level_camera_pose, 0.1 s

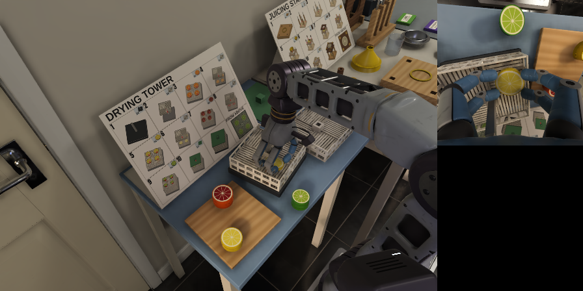R 86 662 535, -12 98 -16, -66 -19 -73, 34, tips 18 -26 130, 18 24 130, -18 25 130, -18 -26 130. Camera 1538, -7 73 68, 100 9 0
R522666384488598484434481427034t500500500i500500500m500500500r500500500

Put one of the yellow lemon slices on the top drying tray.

R522667384489598485434481427020t500502499i500496499m500496499r500505498
